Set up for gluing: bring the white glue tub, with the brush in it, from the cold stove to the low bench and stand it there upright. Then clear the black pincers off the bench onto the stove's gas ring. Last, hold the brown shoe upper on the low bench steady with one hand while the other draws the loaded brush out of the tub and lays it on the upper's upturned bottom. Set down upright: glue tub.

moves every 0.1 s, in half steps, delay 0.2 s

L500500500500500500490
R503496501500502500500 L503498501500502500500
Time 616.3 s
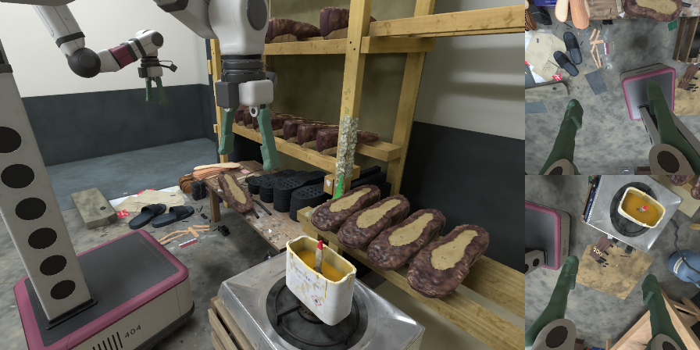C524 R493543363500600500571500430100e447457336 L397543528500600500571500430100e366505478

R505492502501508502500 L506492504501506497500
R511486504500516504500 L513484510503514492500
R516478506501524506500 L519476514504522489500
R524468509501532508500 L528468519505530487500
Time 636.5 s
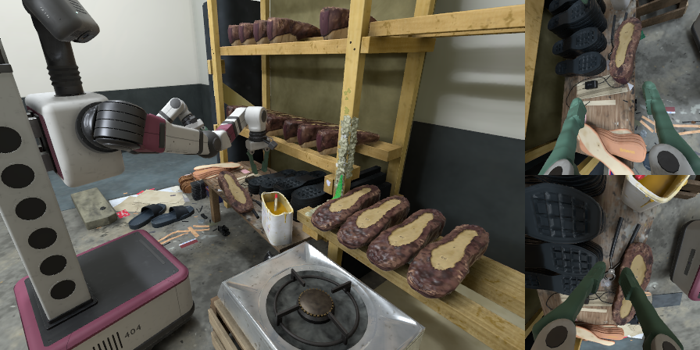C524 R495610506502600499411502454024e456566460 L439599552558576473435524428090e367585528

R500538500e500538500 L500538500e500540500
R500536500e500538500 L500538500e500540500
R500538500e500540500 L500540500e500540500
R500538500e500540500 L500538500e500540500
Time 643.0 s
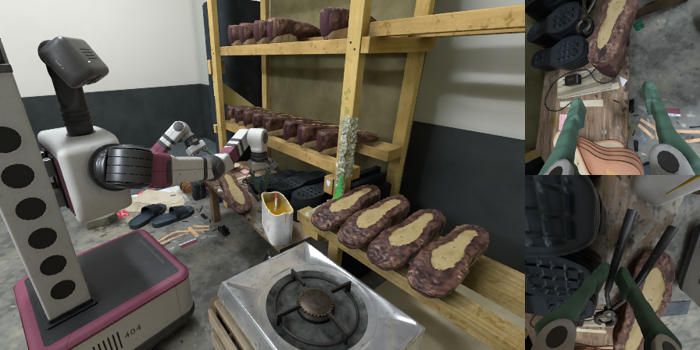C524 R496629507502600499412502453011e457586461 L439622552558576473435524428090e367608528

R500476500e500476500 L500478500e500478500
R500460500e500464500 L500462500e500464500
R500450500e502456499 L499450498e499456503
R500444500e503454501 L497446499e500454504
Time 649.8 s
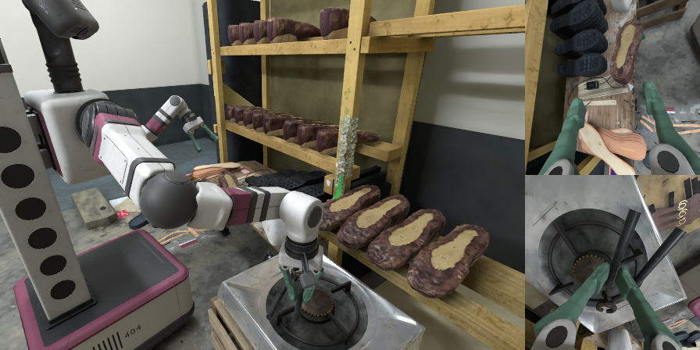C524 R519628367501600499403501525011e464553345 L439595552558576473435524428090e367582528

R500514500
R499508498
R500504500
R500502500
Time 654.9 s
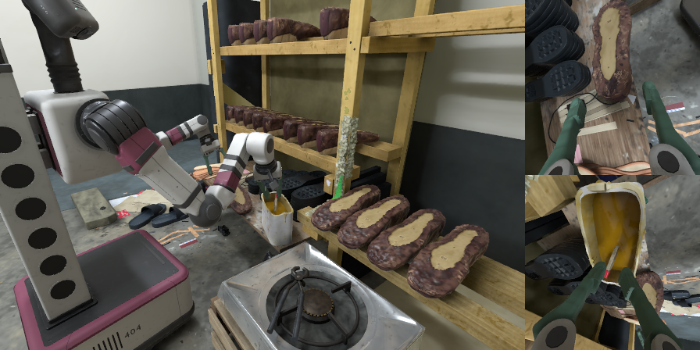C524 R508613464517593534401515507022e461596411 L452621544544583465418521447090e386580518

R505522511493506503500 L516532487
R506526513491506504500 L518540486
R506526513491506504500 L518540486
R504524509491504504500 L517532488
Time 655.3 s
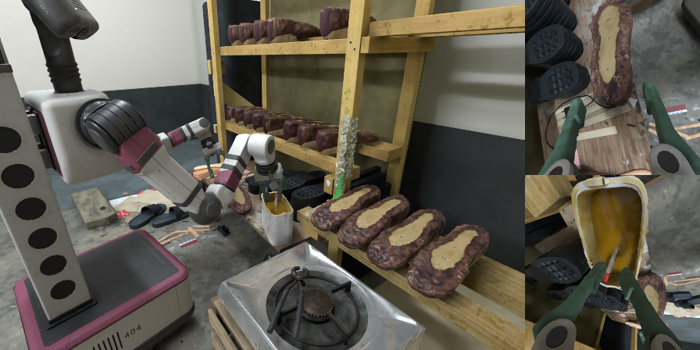C524 R508617466516594529401514509022e460596416 L454627541543583465418521447086e388580515

R502522506492502501500 L512524493
R502520504494502501500 L508516494500500500474
R502516504494502501500 L505506496
R503514501494502501478
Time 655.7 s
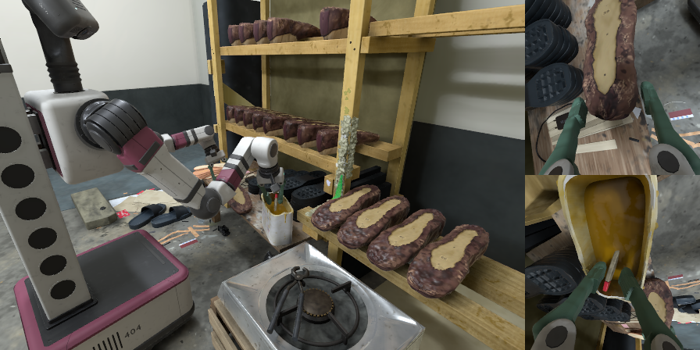C524 R509621468514596523401512511022e459595420 L457633539543583465418521447085e391578514

R503510501496500502500 L500500500
hold
R500500500
hold
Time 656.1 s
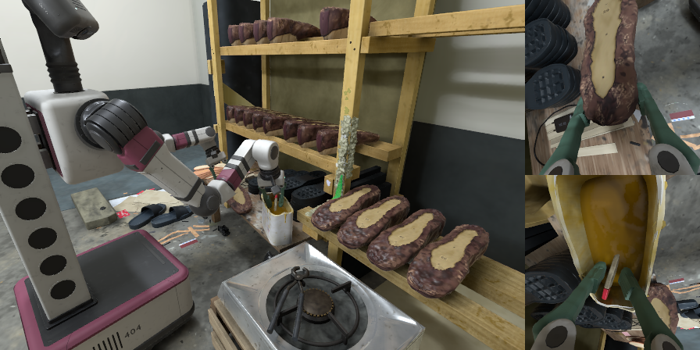C524 R510625468513597519401511511021e458595422 L458634539543583465418520447067e392578514

L500500500502500499490
hold
hold
hold
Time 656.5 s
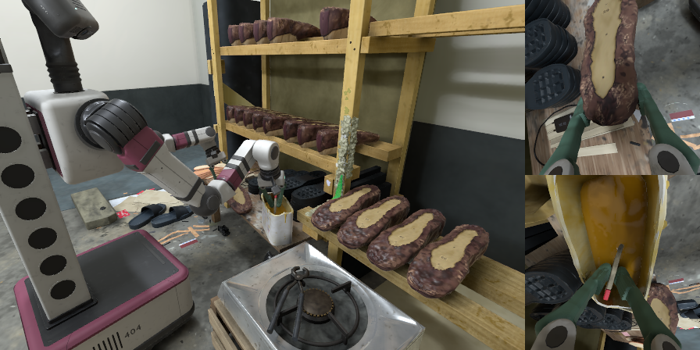C524 R510625468513597519401511511008e458595422 L458634539543583465418521447067e391578514

hold
R498496501
R499490503502498499500
R498482505506494499500
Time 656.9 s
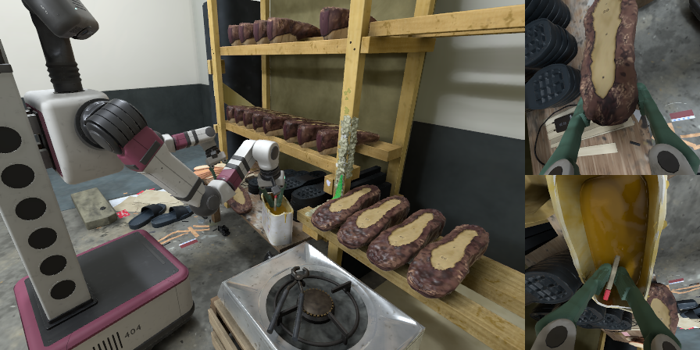C524 R510625468513597519401511511007e458595422 L458634539543583465418521447066e391578514

R496476506509492501500
R495472509512492502500
R494468511512490502500
R494466511512490502500
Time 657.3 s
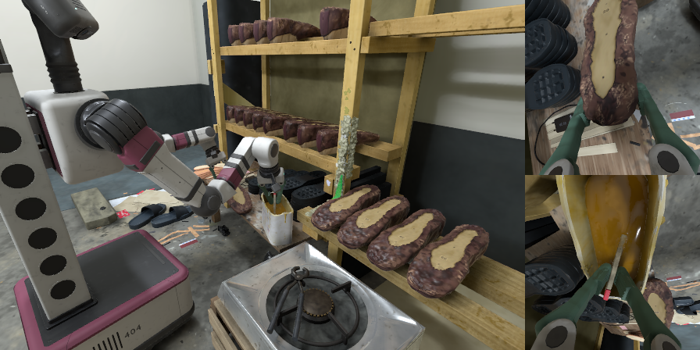C524 R509621469513596523401511508007e459594421 L458634539543583465418521447066e391578514

R495464509513490501500
R495464509514490503500
R495466509514490503500
R495464509513488501500
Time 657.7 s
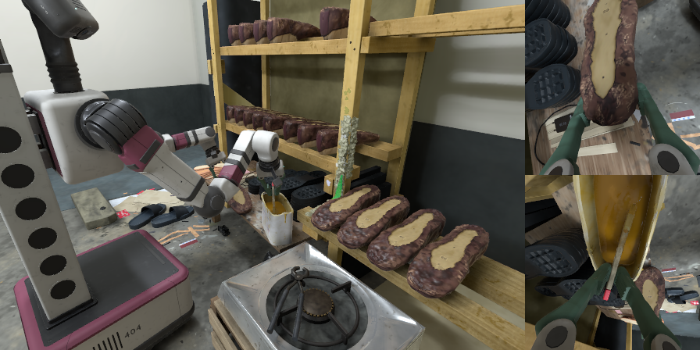C524 R508614472510594533401510502007e463593418 L458634539543583465418521447066e391578514

R494464507513488501500
R496464506514490503500
R495464504514490503500
R494464502513488501500
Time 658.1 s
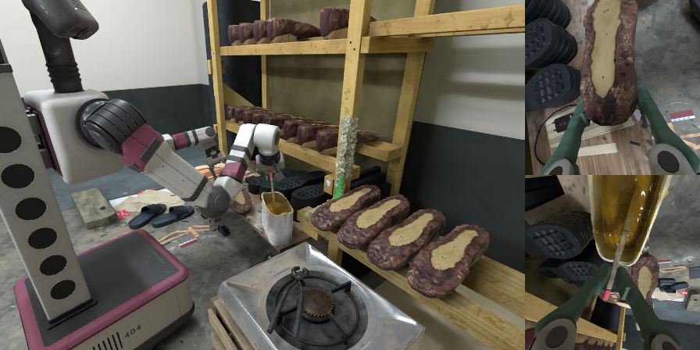C524 R507606473506590544401509494007e467591413 L458634539543583465418521447066e391578514

R494464502513488501500
R496464502514488503500
R496464502516488502500
R496468500515490500500
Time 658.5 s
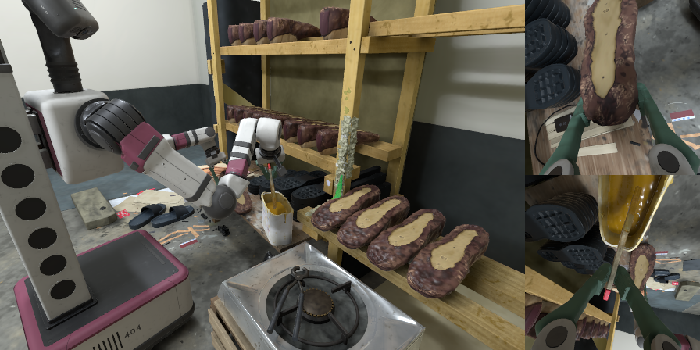C524 R505598474501585553401509487007e472587407 L458634539543583465418521447066e391578514

R497472499512492502500
R497480499507494501500
R498488501504496500500
R500496500503498501500
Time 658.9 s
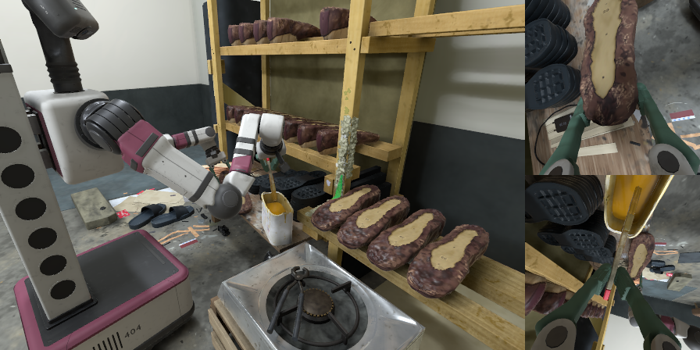C524 R505591474496579561402510481007e476582399 L458634539543583465418521447066e391578514

hold
R500500500
hold
hold
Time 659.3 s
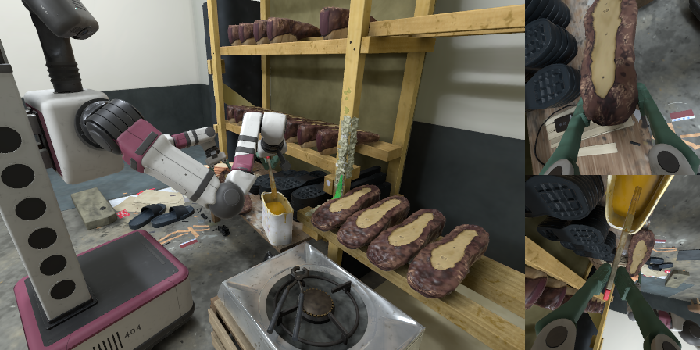C524 R505589474494578563403510479007e477581398 L458634539543583465418521447066e391578514

hold
hold
hold
hold
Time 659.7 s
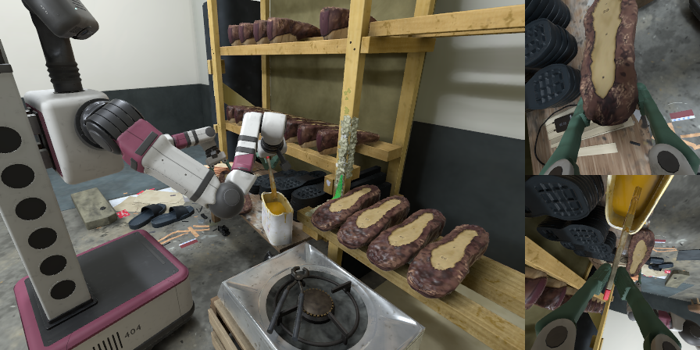C524 R505589474494578563403510479007e477581398 L458634539543583465418521447066e391578514

hold
hold
hold
hold
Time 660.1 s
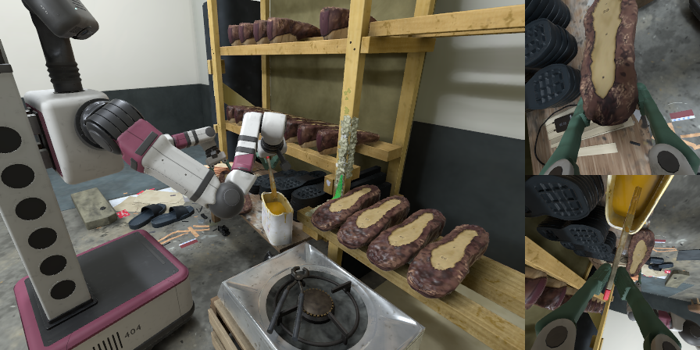C524 R505589474494578563403510479007e477581398 L458634539543583465418521447066e391578514

hold
hold
hold
hold
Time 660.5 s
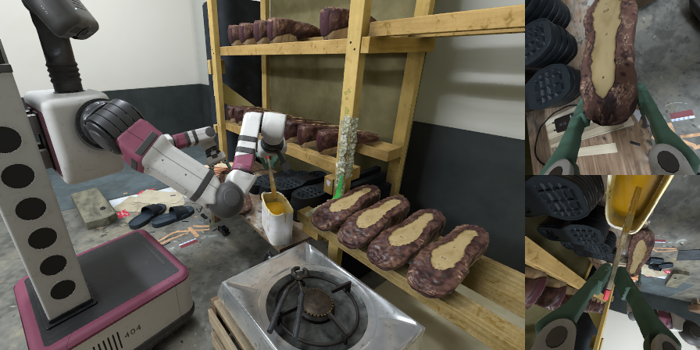C524 R505589474494578563403510479007e477581398 L458634539543583465418521447066e391578514

hold
hold
hold
hold
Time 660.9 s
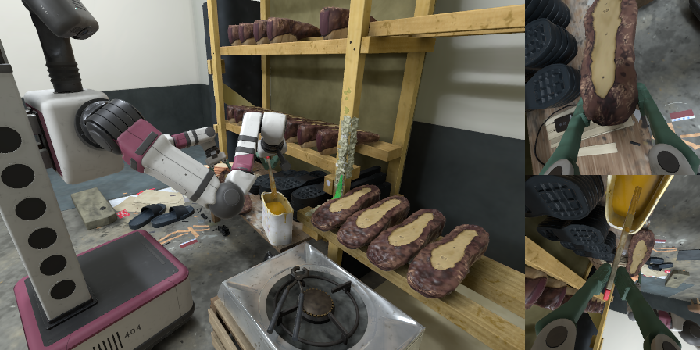C524 R504589474494578563403510479007e477581398 L458634539543583465418521447066e391578514

hold
hold
hold
hold
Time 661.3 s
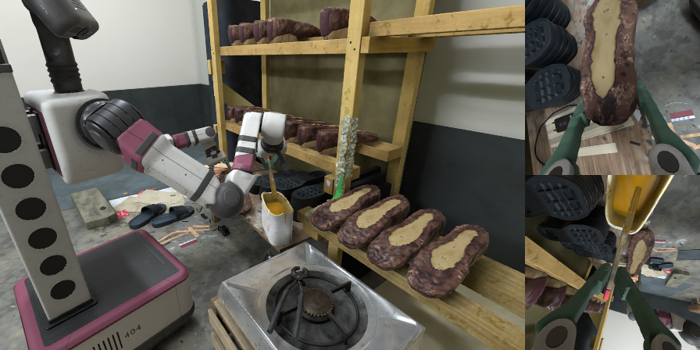C524 R505589474494578563403510479007e477581398 L458634539543583465418521447066e391578514

hold
hold
hold
hold
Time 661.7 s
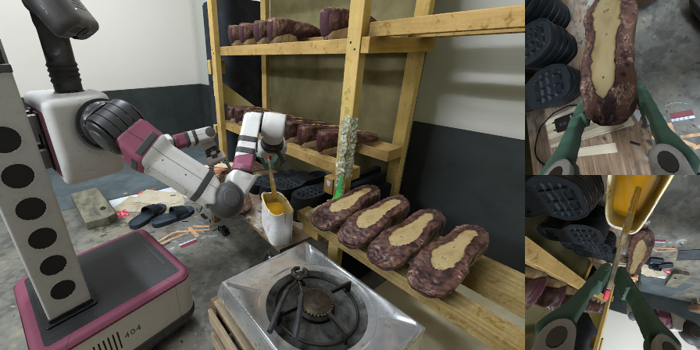C524 R505589474494578563403510479007e477581398 L458634539543583465418521447066e391578514

R496500500500498496500
R491502499499494492500
R486506497498490486500
R478508494498484479500
